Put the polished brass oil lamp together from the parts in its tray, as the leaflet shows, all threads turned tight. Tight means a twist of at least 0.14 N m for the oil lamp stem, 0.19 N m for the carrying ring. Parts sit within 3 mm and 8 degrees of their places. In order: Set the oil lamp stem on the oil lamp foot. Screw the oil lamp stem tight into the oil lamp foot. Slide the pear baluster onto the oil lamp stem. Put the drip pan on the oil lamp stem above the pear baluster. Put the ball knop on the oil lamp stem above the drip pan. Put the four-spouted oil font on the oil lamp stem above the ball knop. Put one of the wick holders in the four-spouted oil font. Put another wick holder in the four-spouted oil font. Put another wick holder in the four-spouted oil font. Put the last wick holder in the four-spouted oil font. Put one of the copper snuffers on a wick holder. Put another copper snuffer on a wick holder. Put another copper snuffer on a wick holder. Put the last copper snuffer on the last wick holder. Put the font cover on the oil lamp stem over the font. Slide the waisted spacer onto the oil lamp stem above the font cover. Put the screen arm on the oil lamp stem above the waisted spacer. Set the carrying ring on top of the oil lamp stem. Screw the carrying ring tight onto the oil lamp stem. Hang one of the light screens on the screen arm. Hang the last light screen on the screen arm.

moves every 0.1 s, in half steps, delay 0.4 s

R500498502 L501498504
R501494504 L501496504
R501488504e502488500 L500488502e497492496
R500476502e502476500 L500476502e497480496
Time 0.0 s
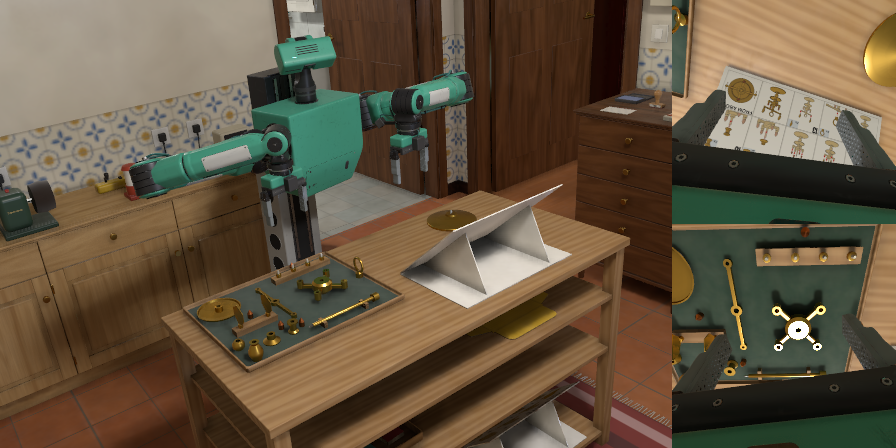C523 R453675668499600500572500569110e363639679 L543664701500600500571500570110e589623781

R498466502e502466500 L501466504e500470498
R499458504e502460498 L501458504e500462498
R501450504e502454498 L501450504e497456496
R501446504e504452497 L498446502e496454497
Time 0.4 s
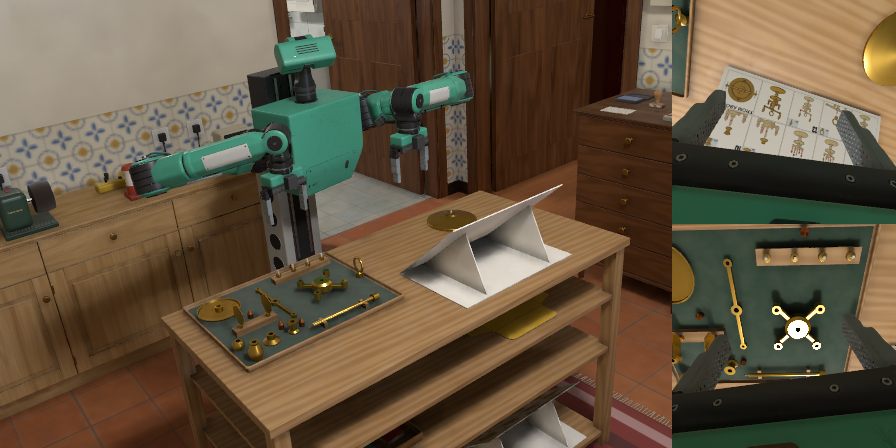C523 R453673668499600500572500569110e363638679 L543663700500600501571500570110e588622781

R500450502e504454497 L498452502e497458496
R500452502e502454500 L500454502e498458498
R500458502e502458500 L501458504e500462498
R501456504e502458500 L501456504e500462498
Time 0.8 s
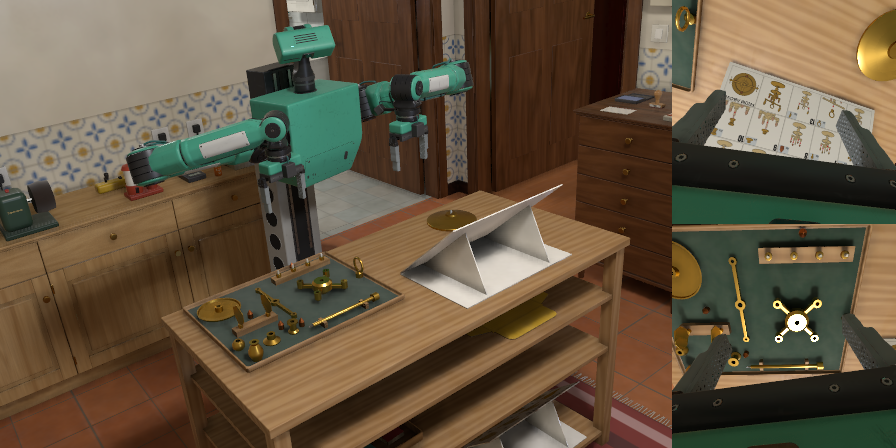C523 R453664668499600500572500569110e363630679 L543653701500600501571500570110e588614781

R499460504e502458500 L501460504e499462496
R499456504e502456500 L500458502e497460496
R500456502e502458498 L498458502e497460496
R500456502e504456497 L499456504e498460498
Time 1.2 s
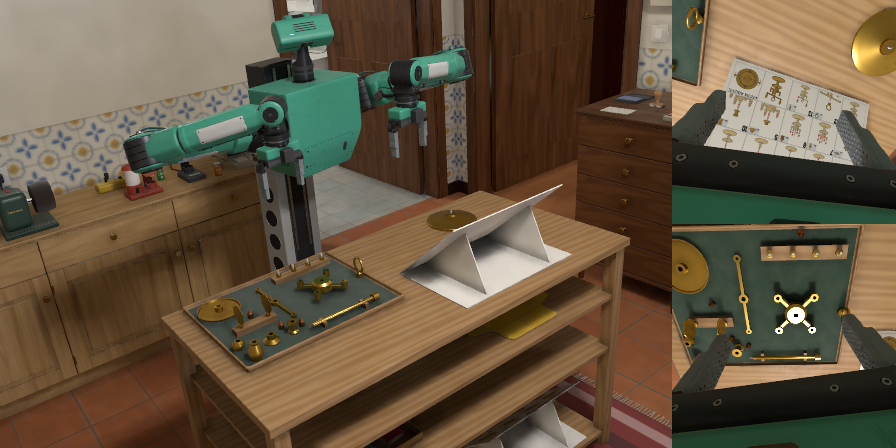C523 R453654668499600500572500569110e364621679 L543644701500600501571500570110e588604781

R501458504e502458500 L501458504e500462498
R501456504e502456500 L501456504e500462498
R501456504e502456498 L501454504e497460496
R500456502e502458498 L501456504e497460496
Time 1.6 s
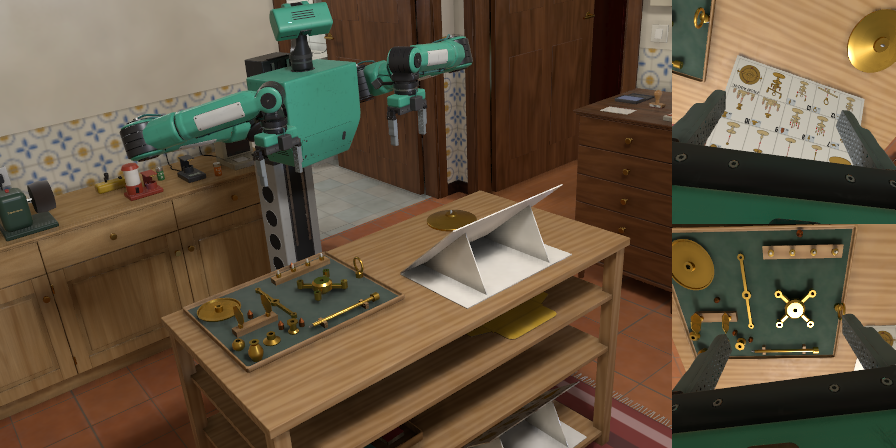C523 R453645668499600500572500569110e364612679 L542635701500600501571500570110e588596781

R498456502e502456498 L500458502e497460496
R499456504e502454500 L500456502e497458496
R501456504e502456500 L499458504e498460498
R501460504e504460497 L499460504e500464498
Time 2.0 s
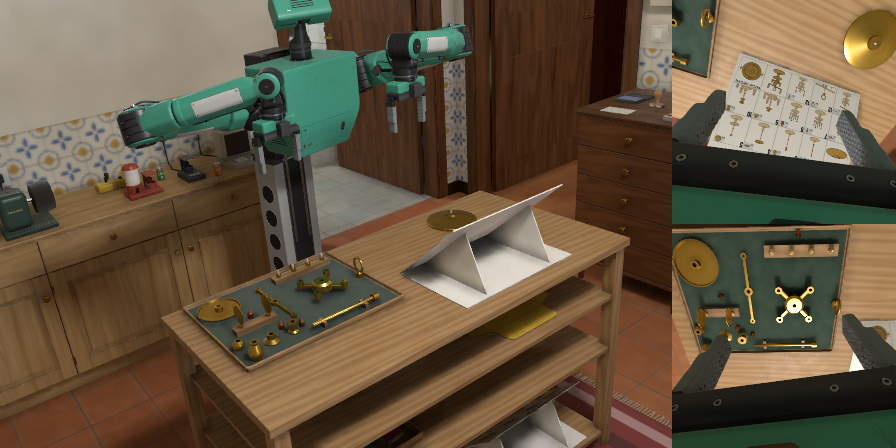C523 R453637668499600500572500569110e364603679 L543626701500600501571500570110e588587781

R501458504e502458498 L501458504e499462496
R501458504e502454500 L501458504e499460496
R501462504e500456500 L501464504e500462498
R499472504e500466500 L501474504e500472498
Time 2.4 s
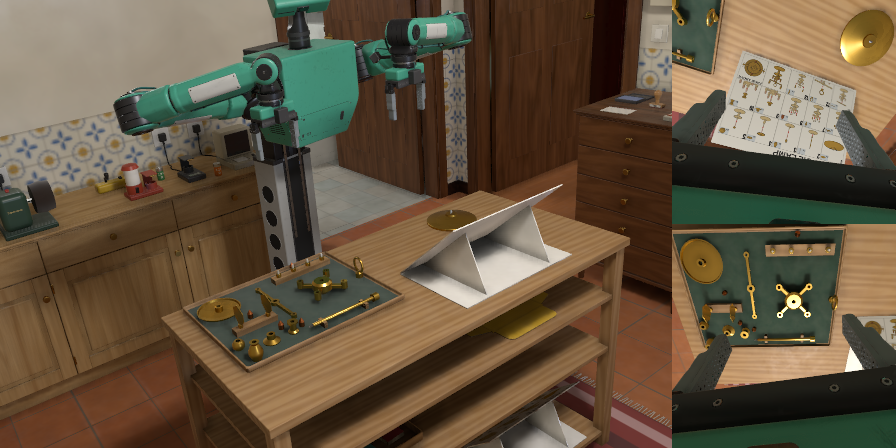C523 R453628668499600500572500569110e364594679 L542617701500600501571500570110e588578781

R498484502 L501484504e499486496
hold
hold
hold
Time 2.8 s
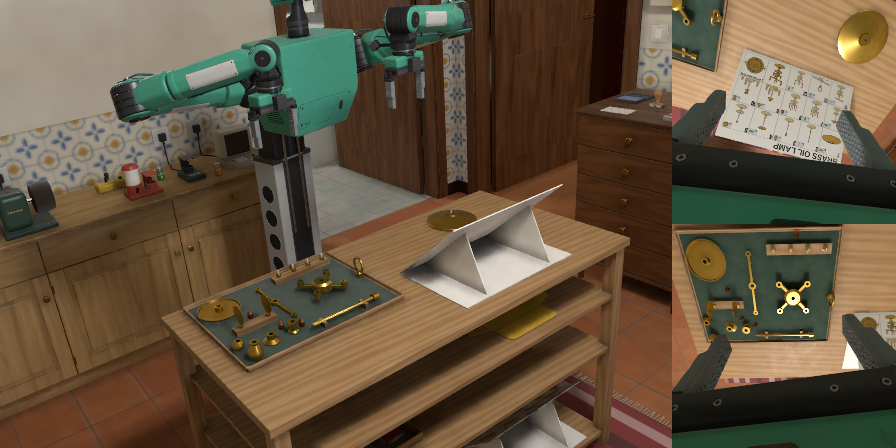C523 R453620668499600500572500569110e363585679 L543610701500600501571500570110e588569781

hold
hold
B499499504
B494497517
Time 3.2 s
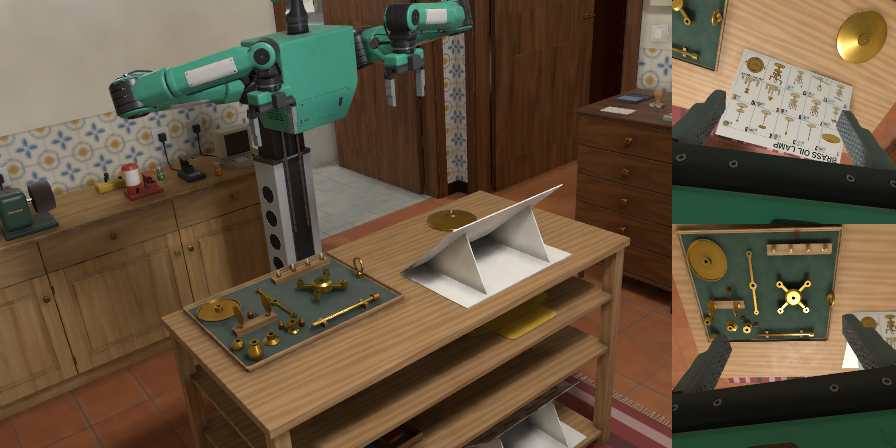C523 R453619668499600501572500569110e363583679 L543609700500600501571500570110e589567781

B488494535
B483491550
B481490555
R499496506 B482491551
B487494539
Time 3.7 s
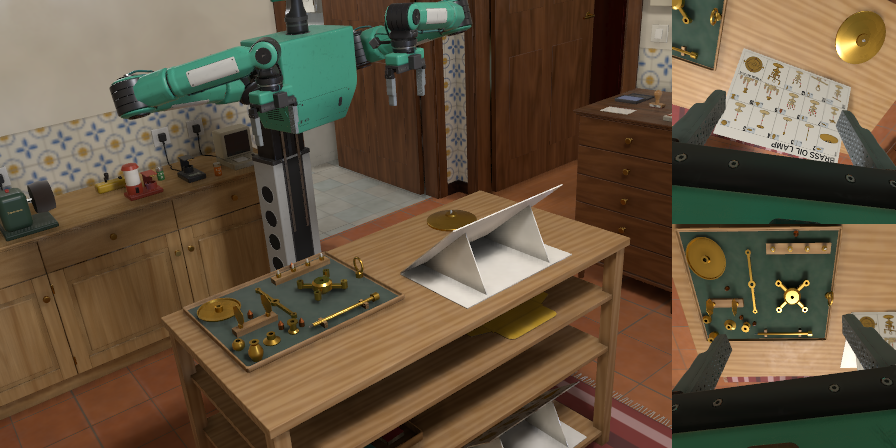C523 R455619668499600501571500571110e365583678 L544609702500600501570500571110e588567784

B494497521
hold
hold
hold
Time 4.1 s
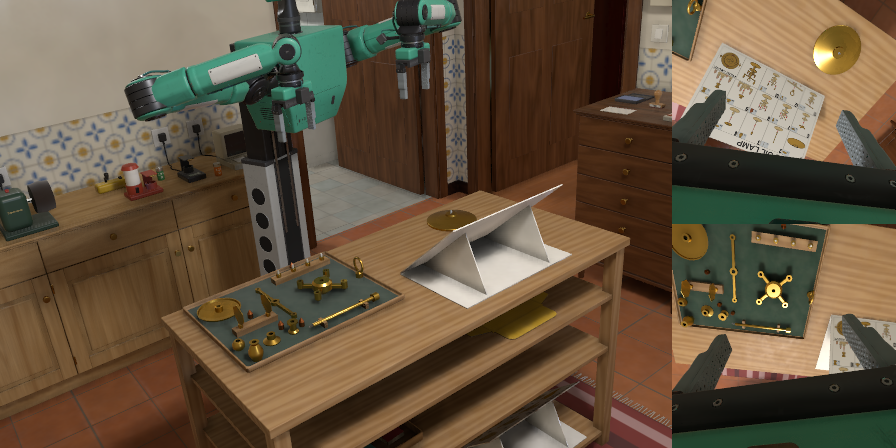C523 R468619672499600500559500580110e378583668 L551608719500600500559500581110e583567806

hold
R498488502500508498460 L514496526500494500500
R501484496498516498460 L536498546500488500500
R507490489498522498460 L559500567500482500500
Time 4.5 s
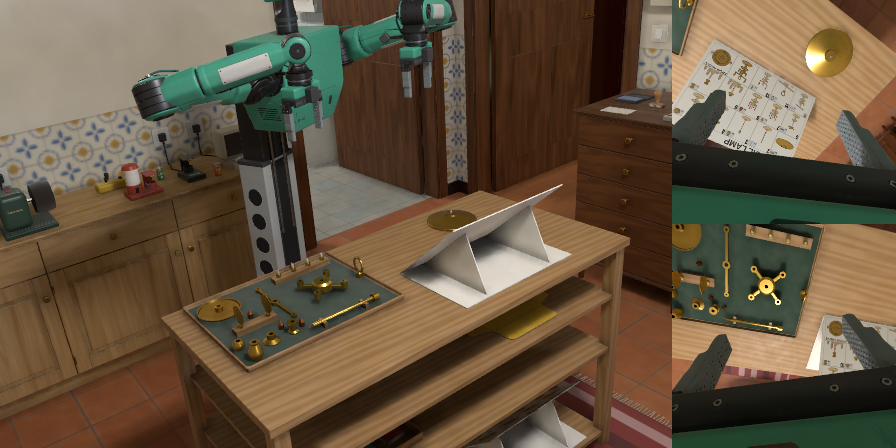C523 R473619673499600500556500583110e382583665 L553609723500600501555500583110e582567811

R510502481498528498460 L573500581500480500500
R510518470496542497464 L578498588500478500500
R511530462493556495500 L576498589500476500500
R511536458493564495500 L574498587500476500500e522504590
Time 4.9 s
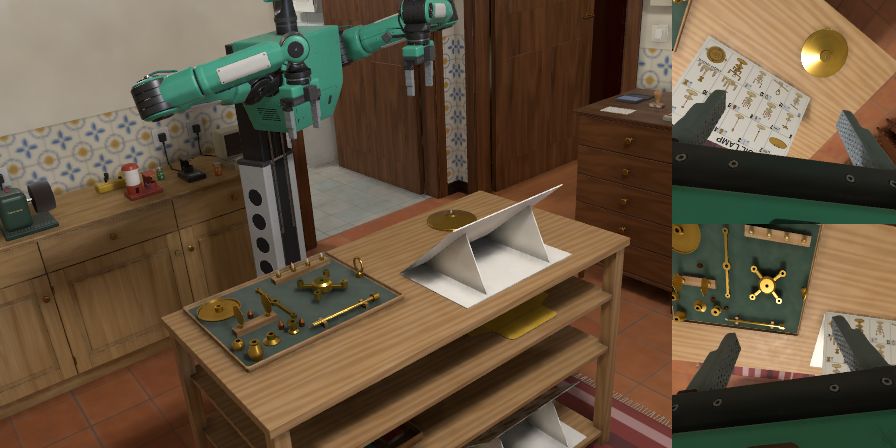C523 R472617672500600500561500579080e382583666 L556609727500600501552499585110e584567815

R511540458493568495500 L576498589500476500500
R511538462491568495500 L576498589500476500500
R510538466490568497500 L576498589500476500500
R508538469490568499500 L576498589502478500500
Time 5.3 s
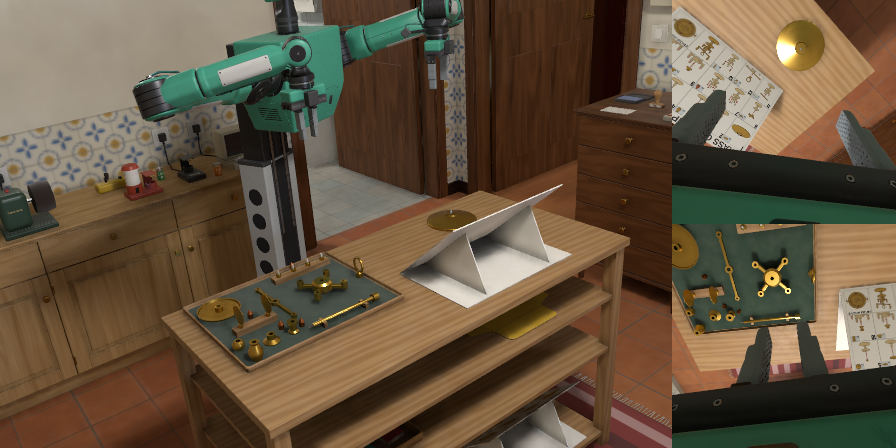C523 R475621666502600497582501558026e382584665 L573609744500600500537500593110e592569834

R506538469490568499500 L576498587502478500500e500508577
R506538469490570501500e529496488 L578498586500476500500e498506573
R504536471490570503500e534494485 L578498586500476500500e494508573
R502536473492568503500e537488487 L576500589500476500500
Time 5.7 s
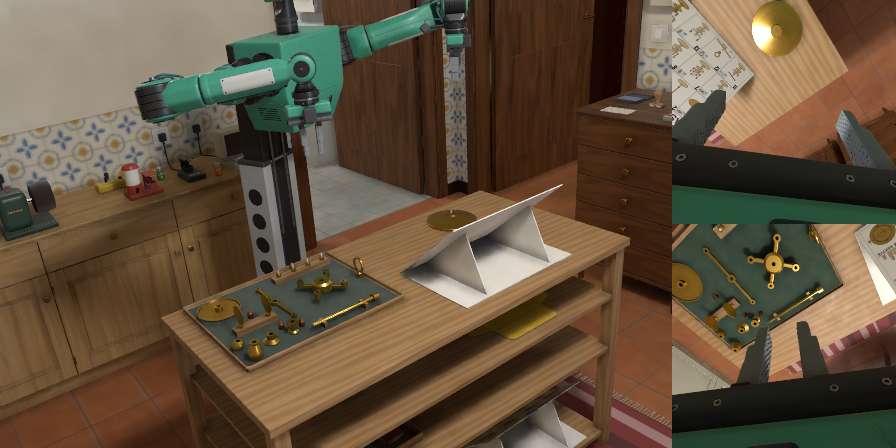C523 R477630657501599490599500511026e384584665 L589609763499600500520500598110e595571855

R505536475492568503500 L576498589502476500500
R503536477493568505500 L576498589502476498500
R503536477493570507500e546500484 L578498586500476498500
R503536477495570507500e548500485 L576498585500478500500
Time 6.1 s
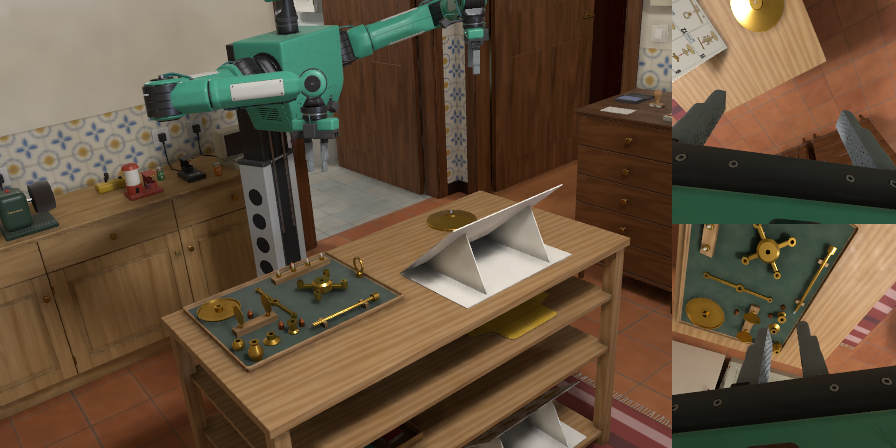C523 R478639650492598484592501460026e389583662 L606609781499600500503500600110e594573872

R501536480495568507500 L571498581500478500500
R502536482495568507500 L557498567500482498500
R502536484497568508500 L539498547502488498500
R502536484499568508500 L517498524502494500500
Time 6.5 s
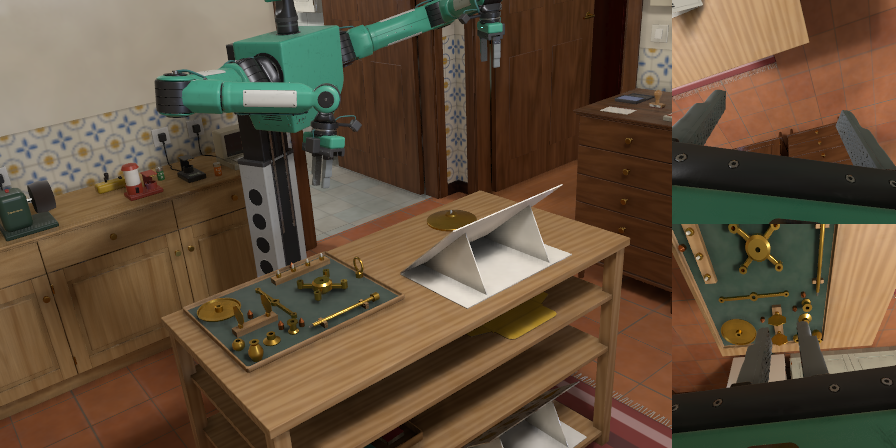C523 R479647644481597486561500420026e397582659 L623609799499600500486500599110e592576885

R504538483501568508500 L505498507
R504538483501570508500e545504492
R504538485503570508500
R504538487503568508500
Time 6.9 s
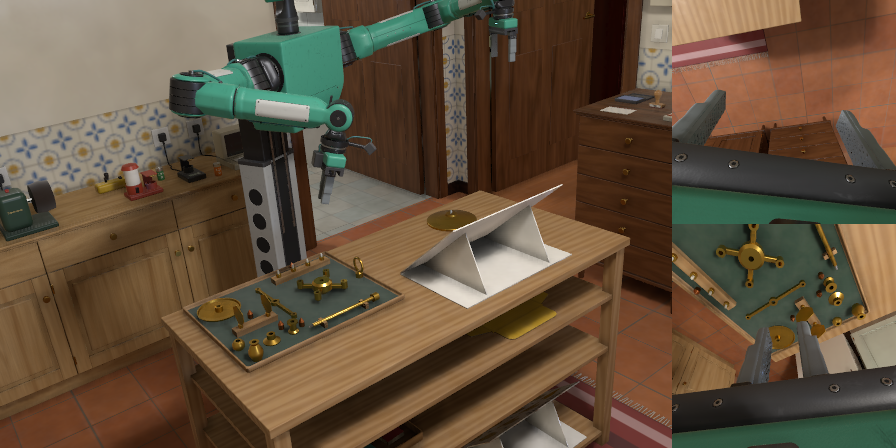C523 R480655640470595496514500401026e406582657 L635609813499600500473500596110e590578892

R507540489505568507500
R509540489505568505500
R509540489505568505500
R509540489507568505500
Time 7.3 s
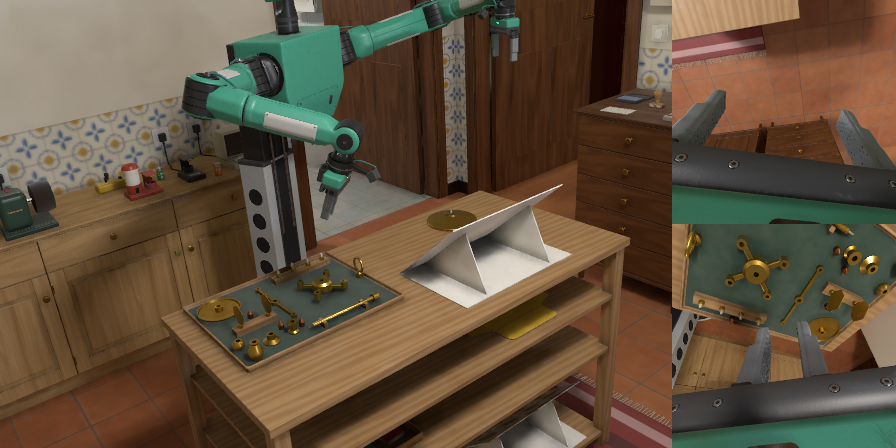C523 R481664636466593514463500407026e415583655 L636609814499600500472500596110e590578892

R509542489508568503500e520524497
R509544489508568503500
R511544488508568501500
R513546490508568501500
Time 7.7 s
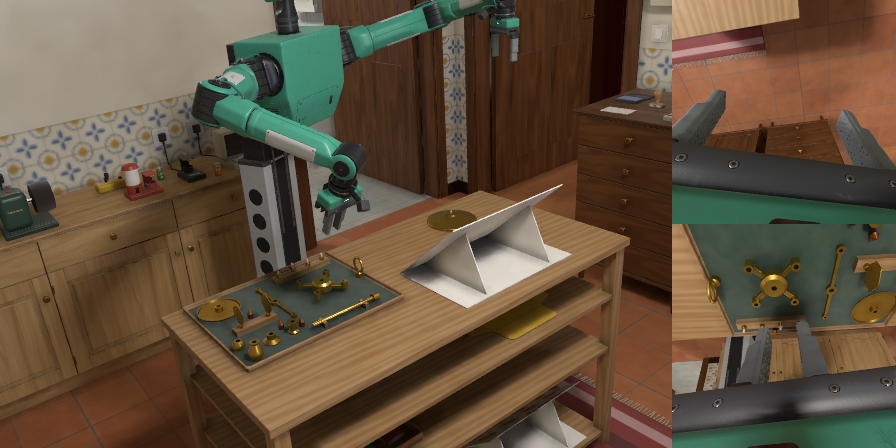C523 R483673633473590533423500437026e420588654 L636609814499600500472500596110e590578892

R513546488508568499500
R513548488510568497500
R511550488510570497500
R511554488507570495500
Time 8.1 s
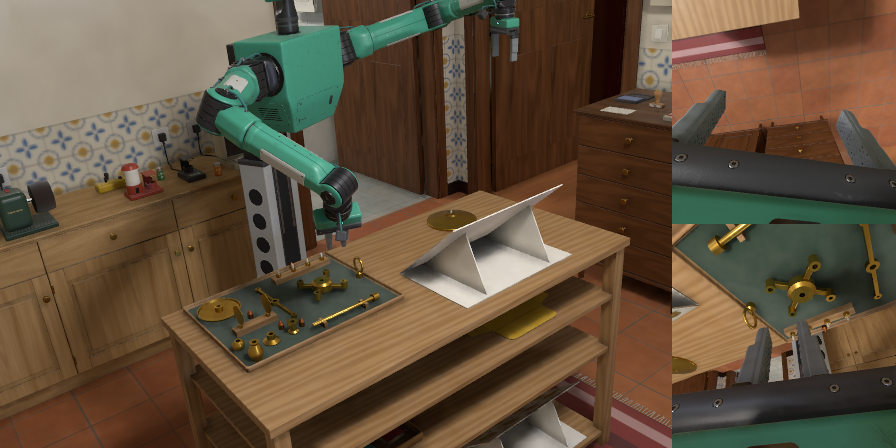C523 R485683631491587548402500483026e421594654 L636609814499600500472500596110e590578892

R513554488507568495500e480524505
R509556491507564493500e480522505
R509552491505558493500
R505542493503546496500
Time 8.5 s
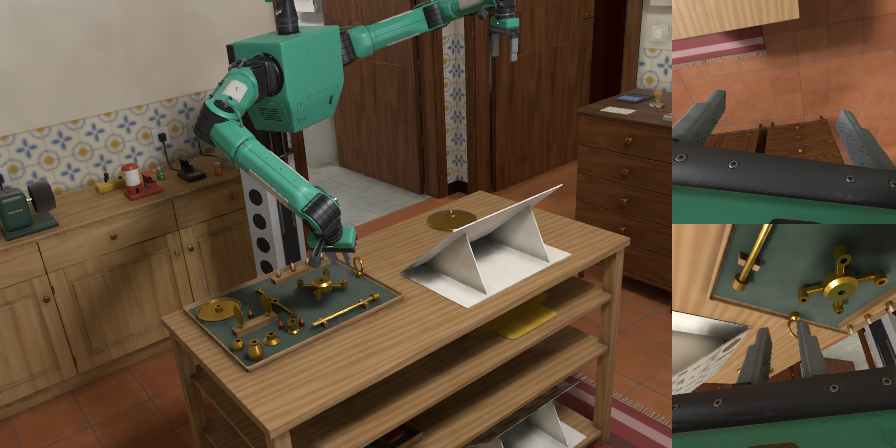C523 R488694628518584552406500533026e418601655 L636609814499600500472500596110e590578892

R504530497501534496500
R500516500500518498500
R498504502
hold
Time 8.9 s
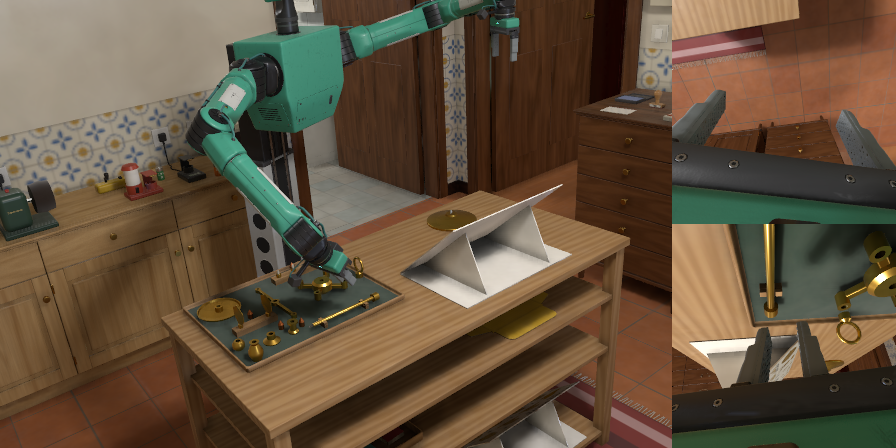C523 R491706625543580541431500572026e413606656 L636609814499600500472500596110e590578892

hold
hold
hold
R499496504 L497498504
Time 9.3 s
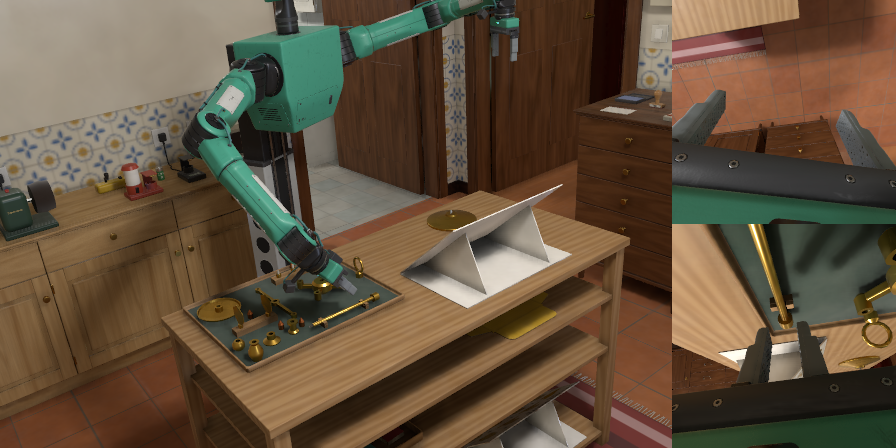C523 R491710625550579535443500582026e411608656 L636609814499600500472500596110e590578892

R501494504
R501496504 L497496504
hold
R498498502
hold
R498506500500500498500
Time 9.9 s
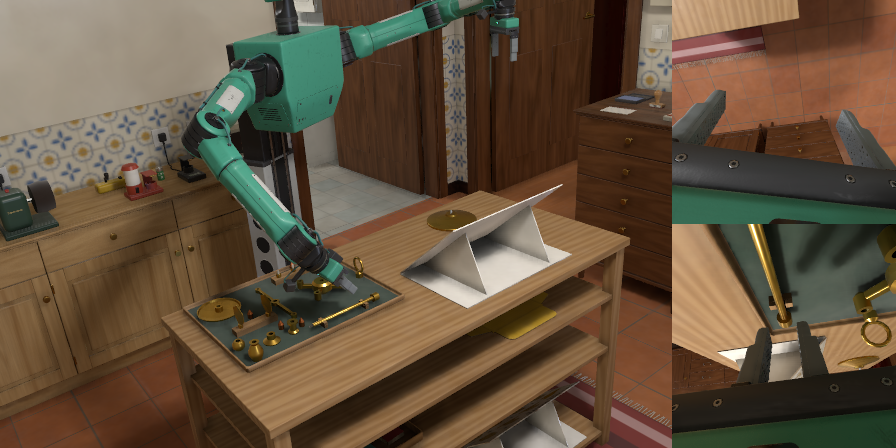C523 R491710625550579535443500582026e410607656 L636609814499600500472500596110e590578892

R497524496
R499540494
R499548494
R498548498500500500500
R498544500
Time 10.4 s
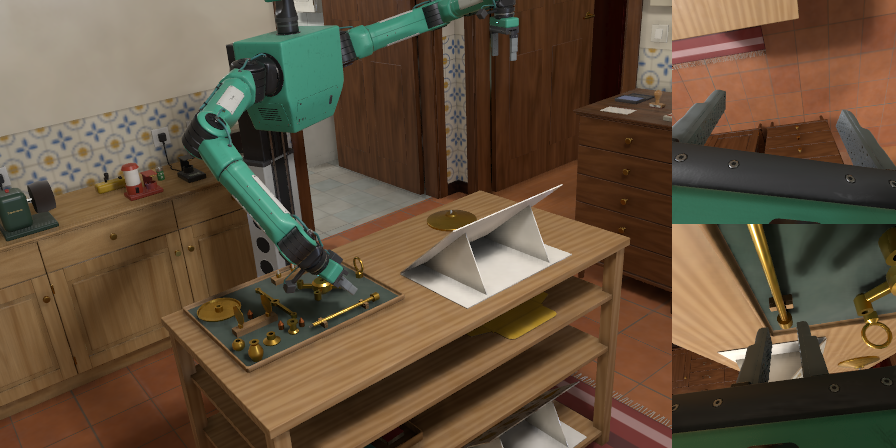C523 R491711625551579535443501582026e411608656 L636608814499600500472500596110e590578892

R500532502500500500500
R498514502
hold
hold
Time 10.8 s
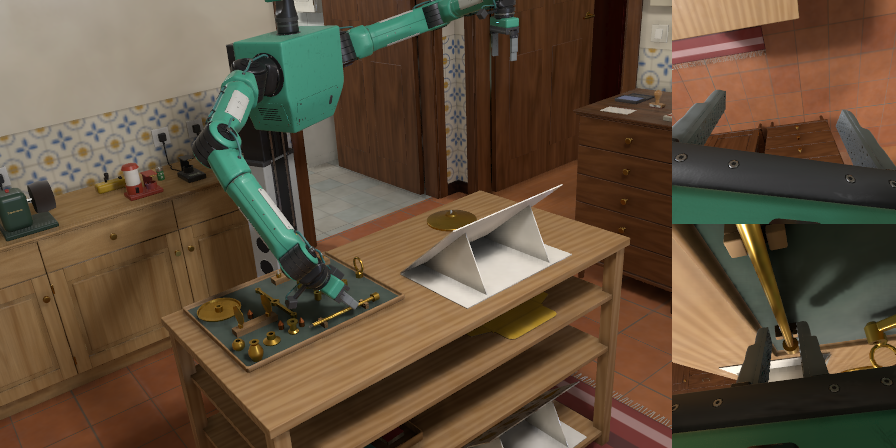C523 R491722624551579535443500582026e416615656 L636608814499600500472500596110e590578892

hold
R500498502500500500474
hold
hold
hold
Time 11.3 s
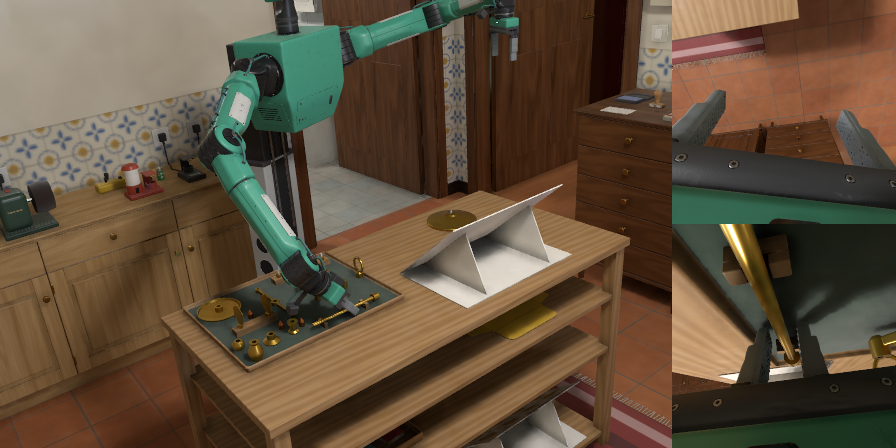C523 R491725624551579535443500582026e418618657 L636608814499600500472500596110e590578892

R498488502
R498470502498498500500
R501446510495494505500
R510426531491486511500
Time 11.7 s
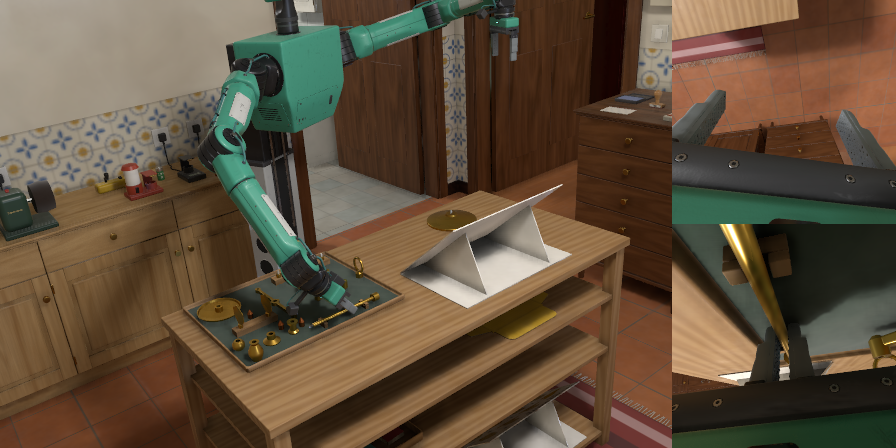C523 R491725624551579535443500582009e418618657 L636608814499600500472500596110e590578892

R520422556486478518500
R531430581481470523500e497434494
R541440597477466523500e509454495 L501500504
R546450605475464524500e527468494
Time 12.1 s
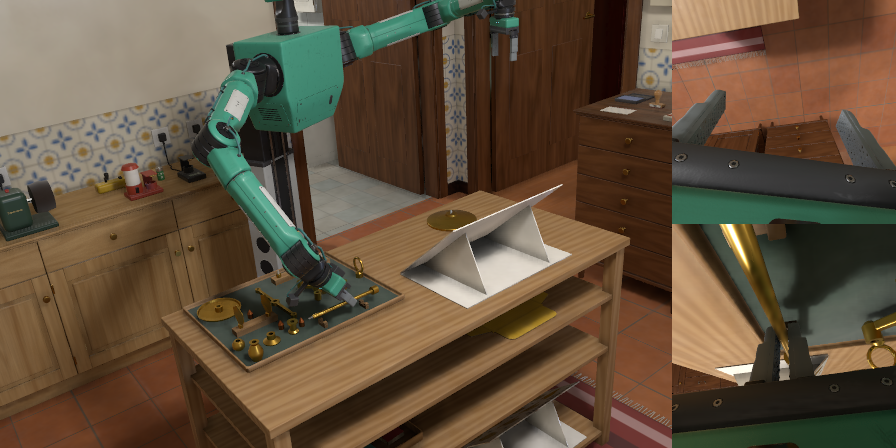C523 R492718625548581535440501580009e416613656 L636608814499600500472500596110e590578892

R547458607471462524500e544474494
R549462608467460523500e562478496
R549468608464458521500e578486494
R551472606462458519500e597480499
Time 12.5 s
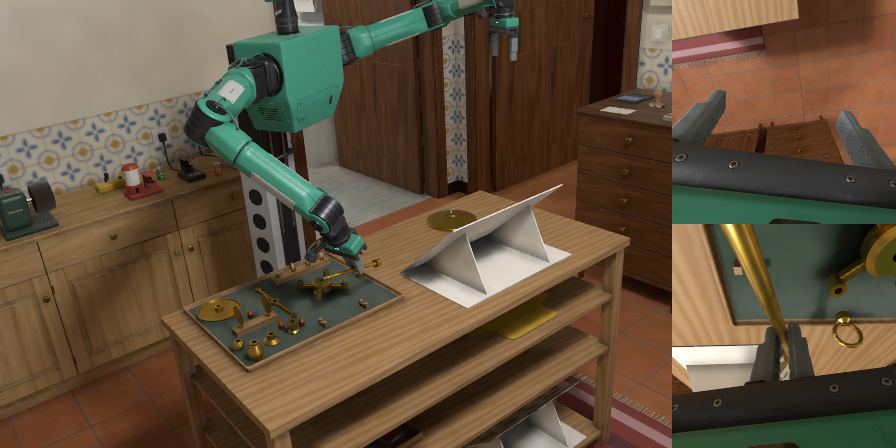C523 R499704642527592530424501565009e413600655 L636608814499600500472500596110e590578892

R552474604460458515500e620474506
R554474604457456512500e627478513
R554476604457456508500e626500521
R556478605458458504500e634502533
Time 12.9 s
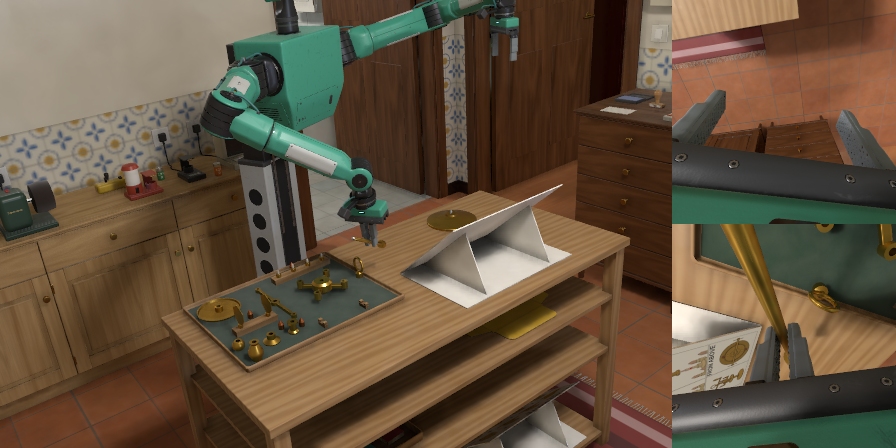C523 R509697664505599510408500540009e424595654 L636608814499600500472500596110e590578892

R558480603458458502500e644500547
R562478603457458498500e650490563
R563482607459460495500e648498577
R563482607461460493500e630524581
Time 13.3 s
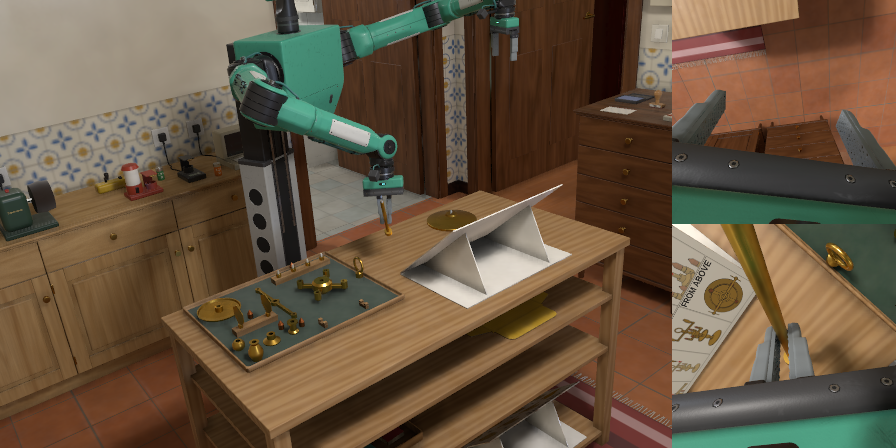C523 R521693686499598479400500508009e449591656 L636609815499600500472500596110e590577892

R561486607462462491500e614540584
R563488609466462486500e612530598
R563492607470466486500
R558496601474470485500
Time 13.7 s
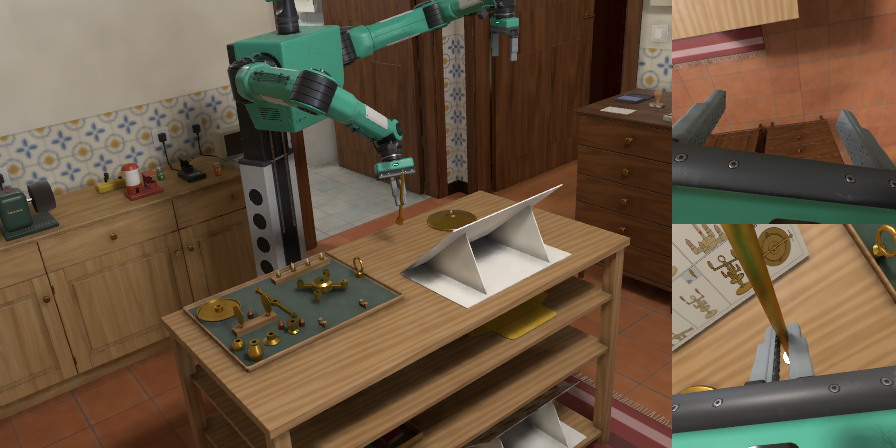C523 R535689709511587451402500478009e480590669 L636609815499600500472500596110e590578892

R548500588478476487500
R535506564485482490500e548512574
R519506538491488495500e529506549
R506502513e511502519
